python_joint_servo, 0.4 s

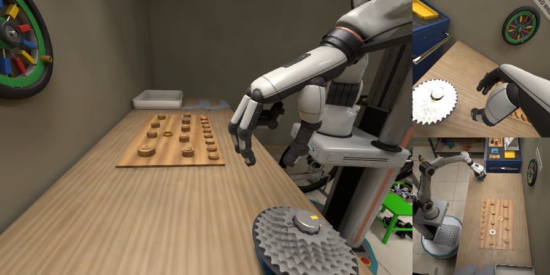R joints -58 22 90 -59 65 65, 495 495 156, 2 1 -100, 100 -7 2, 53, tips 21 29 177, 34 103 178, 9 104 178, -14 57 93, -30 55 84. Torso joints 476. Base. Camera 611 808 319, 1 -92 -39, -100 -3 3
arm.servo_j([-1.020, 0.377, 1.573, -1.028, 1.138, 1.130])
arm.gripper.move(0.053)
arm.move_thumb(0.021, 0.029, 0.177)
arm.move_index(0.034, 0.103, 0.178)
arm.move_middle(0.009, 0.104, 0.178)
arm.move_ring(-0.014, 0.057, 0.093)
arm.move_little(-0.030, 0.055, 0.084)
torso.move(0.476)
base.move(0.000, 0.000, 0.000)

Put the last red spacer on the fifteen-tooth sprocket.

arm.servo_j([-0.834, 0.174, 1.874, -0.978, 0.907, 1.098])
arm.gripper.move(0.051)
arm.move_thumb(0.021, 0.031, 0.177)
arm.move_index(0.033, 0.103, 0.178)
arm.move_ring(-0.014, 0.058, 0.094)
arm.move_little(-0.029, 0.055, 0.084)
